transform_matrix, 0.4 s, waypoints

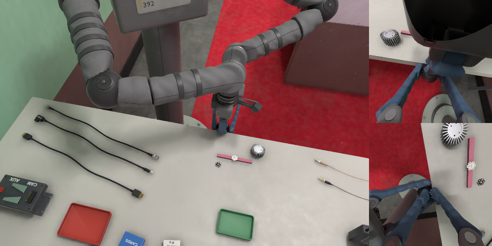R 427 95 14, 0 1 -100, 85 -53 0, 9. L 416 102 -4, 63 -39 -67, -52 -85 0, 44. Camera 913 -186 820, -55 16 -82, 31 95 -2
right matrix: 0.529 0.848 0.003 0.427 0.848 -0.529 0.005 0.095 0.006 0.000 -1.000 0.014; gripper: 0.009
left matrix: 0.576 -0.523 0.628 0.416 -0.350 -0.852 -0.388 0.102 0.739 0.004 -0.674 -0.004; gripper: 0.044

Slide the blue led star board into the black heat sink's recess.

right matrix: 0.529 0.849 -0.001 0.427 0.849 -0.529 -0.003 0.094 -0.003 0.000 -1.000 0.013
left matrix: 0.579 -0.523 0.626 0.416 -0.346 -0.852 -0.393 0.102 0.739 0.011 -0.674 0.000; gripper: 0.034
